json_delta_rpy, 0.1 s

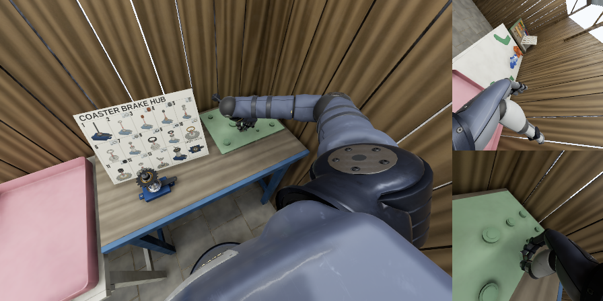R 501 -432 931, 1 -1 -100, 8 -100 1, 8, tips 15 33 124, 23 56 125, 6 56 126, -10 41 57, -22 41 52. L 477 443 1338, 100 1 7, -2 -92 40, 96, tips 15 12 123, 21 -106 124, 4 -106 125, -13 -107 122, -28 -104 102. Base. Head -36 55. Camera 109 -43 1518, 47 -34 -82, -59 -80 0

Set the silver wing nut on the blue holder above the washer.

{"right": {"position": {"x": -1.7, "y": 11.7, "z": 2.7}, "rotation": {"roll": 0.1, "pitch": 0.2, "yaw": 4.2}, "grip": 0.00}}
